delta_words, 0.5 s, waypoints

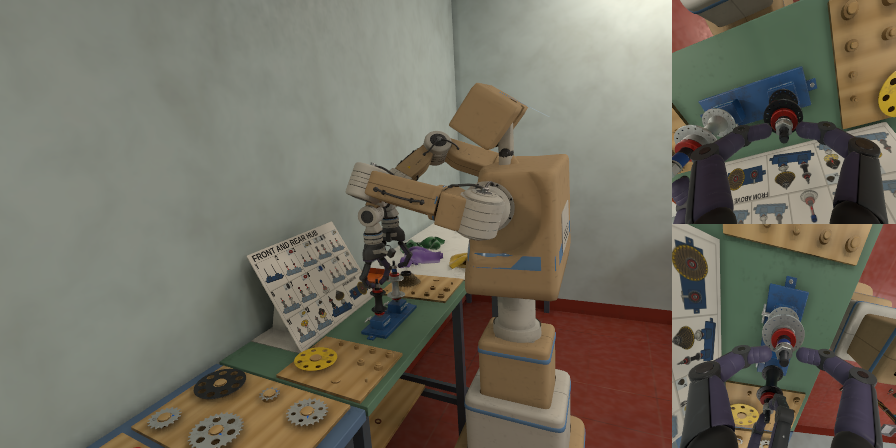R 152 457 1362, 0 100 0, 92 0 -40, 25, tips 0 -21 130, 0 21 131. L 81 477 1252, -1 100 0, -75 0 -66, 25, tips 0 21 130, 0 -21 131. Base. Camera 1426, -2 20 98, 99 11 0

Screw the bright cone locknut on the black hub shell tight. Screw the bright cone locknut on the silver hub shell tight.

R right 0 ccw 65 close 10t500505500i500495500 L left 1 ccw 65 close 11t500494500i500505500
